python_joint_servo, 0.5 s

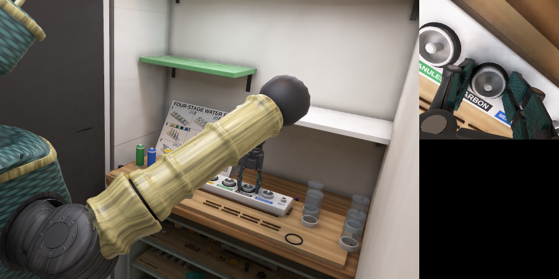R joints 129 32 29 85 -50 -62 9, 848 -322 890, 0 0 -100, 27 -96 0, 55. Torso joints 522. Base. Camera -314 -626 1479, 87 36 -33, 41 -91 9
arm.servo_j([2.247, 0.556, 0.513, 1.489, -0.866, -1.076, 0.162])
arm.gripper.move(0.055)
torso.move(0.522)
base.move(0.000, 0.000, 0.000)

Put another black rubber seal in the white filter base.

arm.servo_j([2.247, 0.555, 0.513, 1.490, -0.865, -1.075, 0.163])
arm.gripper.move(0.070)
